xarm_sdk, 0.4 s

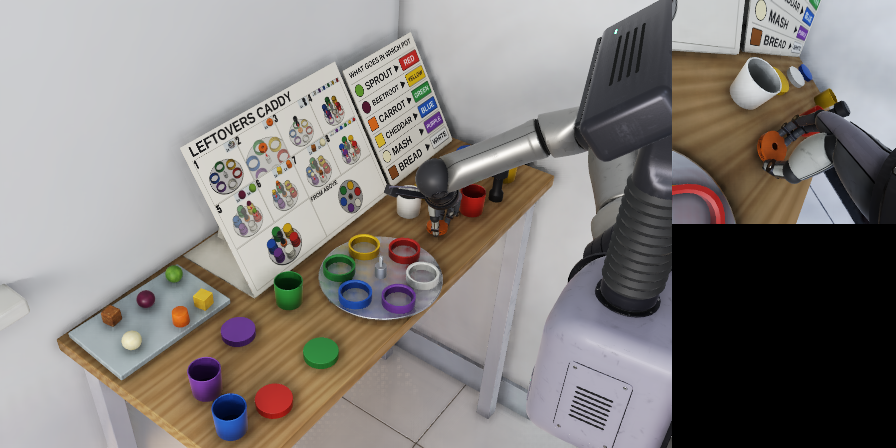R 459 -428 18, 0 0 -100, 10 -99 0, 32, tips 13 18 104, 20 65 105, 5 61 104, -9 34 51. Base. Camera -5 694 950, 42 -67 -61, -85 -53 0
arm.set_servo_cartesian([459.1, -428.0, 18.4, -179.8, 0.1, 5.9])
arm.set_gripper_position(337)
arm.move_thumb(12.6, 18.4, 104.2)
arm.move_index(20.0, 64.6, 105.2)
arm.move_middle(4.6, 61.2, 104.5)
arm.move_ring(-8.8, 33.7, 50.7)
base.move(0.0, 0.0, 0.0)

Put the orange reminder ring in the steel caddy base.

arm.set_servo_cartesian([467.7, -374.5, 77.2, -179.8, 0.2, 6.7])
arm.set_gripper_position(181)
arm.move_thumb(14.6, 38.1, 98.7)
arm.move_index(19.1, 51.6, 103.2)
arm.move_middle(5.1, 53.7, 102.5)
arm.move_ring(-8.8, 34.9, 47.8)
base.move(0.0, -0.1, 0.0)
